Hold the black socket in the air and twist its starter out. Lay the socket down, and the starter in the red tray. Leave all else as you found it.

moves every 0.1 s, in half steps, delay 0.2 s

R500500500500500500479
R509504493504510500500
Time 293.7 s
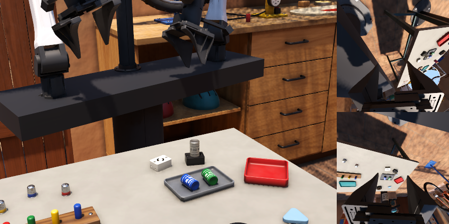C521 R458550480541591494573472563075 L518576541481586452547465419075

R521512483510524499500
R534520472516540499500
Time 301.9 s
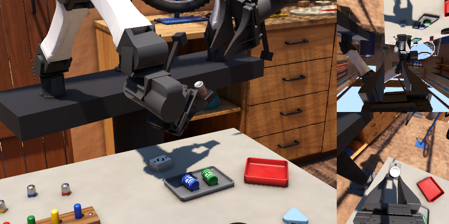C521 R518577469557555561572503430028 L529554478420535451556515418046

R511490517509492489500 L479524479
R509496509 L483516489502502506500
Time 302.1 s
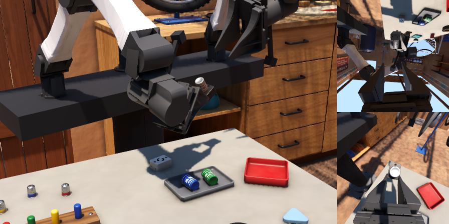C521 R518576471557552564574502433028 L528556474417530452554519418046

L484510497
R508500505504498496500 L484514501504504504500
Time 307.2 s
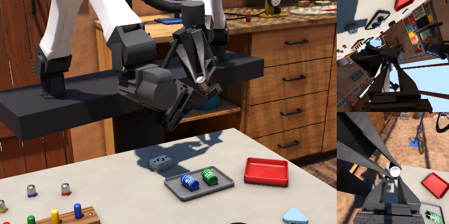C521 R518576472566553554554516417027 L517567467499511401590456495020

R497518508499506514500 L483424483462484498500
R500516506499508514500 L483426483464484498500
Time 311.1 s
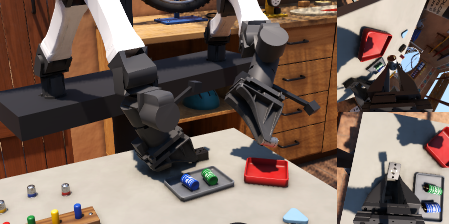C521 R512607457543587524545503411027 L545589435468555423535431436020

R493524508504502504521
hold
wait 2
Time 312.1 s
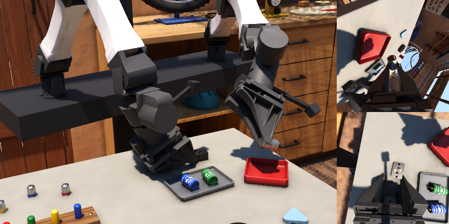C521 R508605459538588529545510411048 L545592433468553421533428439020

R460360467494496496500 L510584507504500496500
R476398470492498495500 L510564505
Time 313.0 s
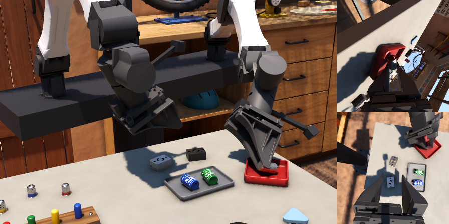C521 R502584452540588526544506411048 L545603434468554422532429437020

L510530503502498498510
L510530503502498498509
hold
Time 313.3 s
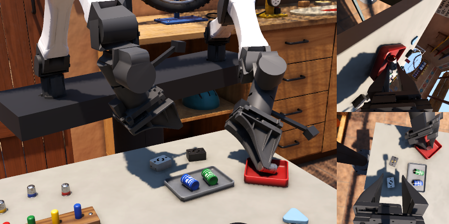C521 R502584452540588526544506411048 L545603434468554422532429437022

hold
L511514513502500498500
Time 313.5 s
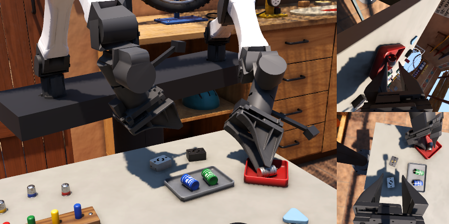C521 R502584452540588526544506411048 L546603434468554422532429438029

L514480525
L517444545500500500504
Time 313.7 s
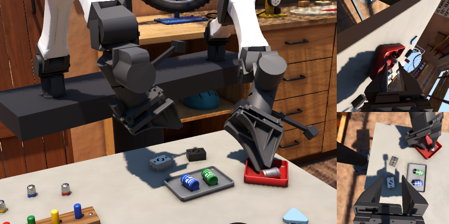C521 R502584452540588526544506411048 L546603434468554422532429438029

L521406570
L520378586500500502512
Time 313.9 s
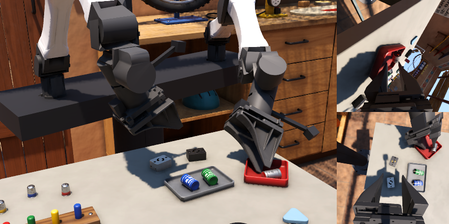C521 R502584452540588526544506411048 L546603435468553422532428438030

L517356583
L511364573
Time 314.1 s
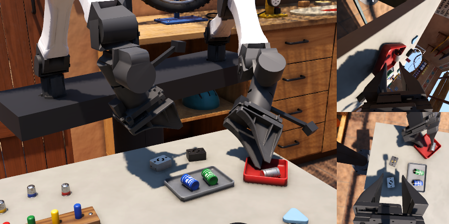C521 R502584452540588526544506411048 L547601441469557424532431435043

L505396550492502499500
L504438530
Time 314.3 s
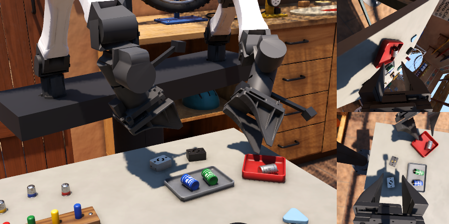C521 R502584452540588526544506411048 L548592448469557424533431435045

hold
L503496512500502500500
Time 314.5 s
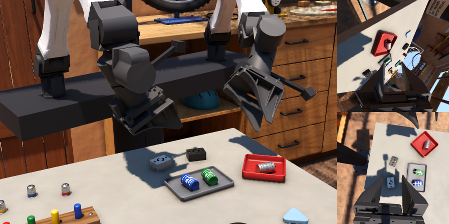C521 R502584452540588526544506411048 L548583452469555422533429437045

hold
hold
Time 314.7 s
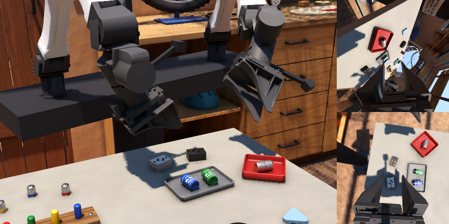C521 R502584452540588526544506411048 L548583453469555422533430437045

hold
hold
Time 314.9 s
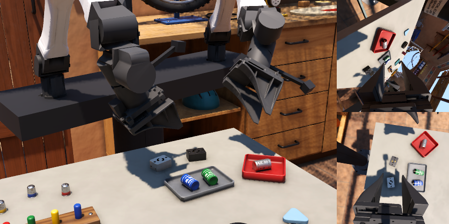C521 R502584452540588526544506411048 L548583453469555423533430437045

hold
hold
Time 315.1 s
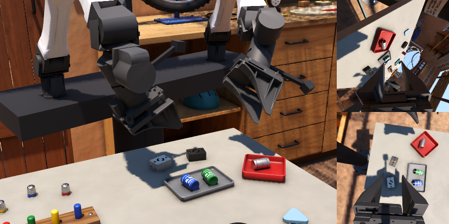C521 R502584452540588526544506411048 L548583453469555423533430437045

hold
hold
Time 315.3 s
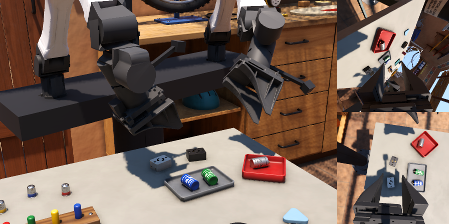C521 R502584452540588526544506411048 L548583453469555423533430437045

hold
hold
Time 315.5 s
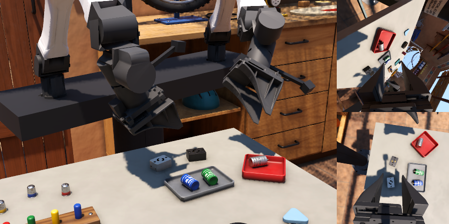C521 R502584452540588526544506411048 L548583453469555423533430437045

hold
hold
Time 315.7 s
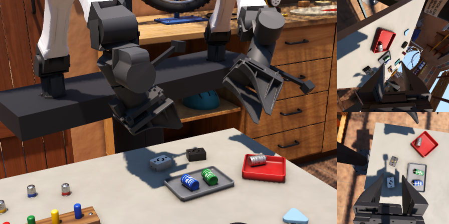C521 R502584452540588526544506411048 L548583453469555423533430437045

hold
hold
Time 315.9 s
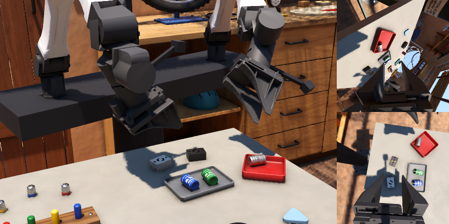C521 R502584452540588526544506411048 L548583453469555423533430437045

hold
hold
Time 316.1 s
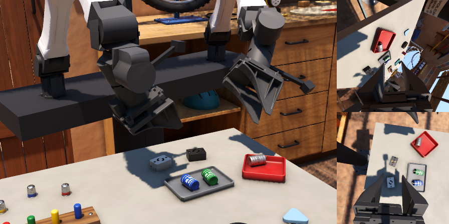C521 R502584452540588526544506411048 L548583453469555423533430437045

hold
hold
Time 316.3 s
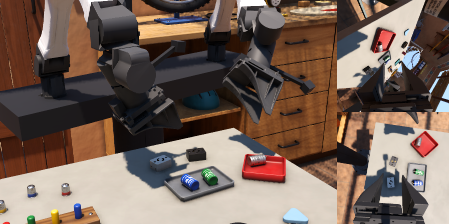C521 R502584452540588526544506411048 L548583453469555423533430437045

hold
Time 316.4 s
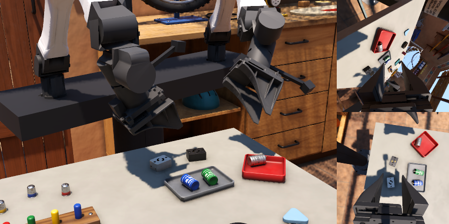C521 R502584452540588526544506411048 L548583453469555423533430437045

hold
hold
hold
hold
hold
hold
hold
hold
R501484492
done
